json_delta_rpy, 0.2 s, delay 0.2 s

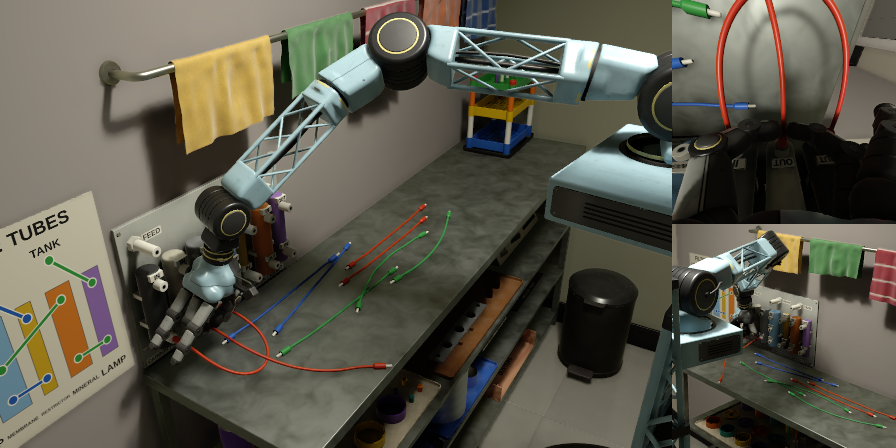R 700 608 89, 17 15 -97, -16 98 12, 6, tips 0 -16 158, 30 117 163, 0 13 160, -30 118 163. Base. Camera -221 1161 867, 62 -64 -46, -73 -68 -4

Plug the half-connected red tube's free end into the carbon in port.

{"arm": {"position": {"x": -9.6, "y": -3.2, "z": 10.6}, "rotation": {"roll": 0.0, "pitch": 0.0, "yaw": -1.0}, "grip": 0.11, "ring": {"ring_x": 0.0, "ring_y": 2.1, "ring_z": -1.5}}}
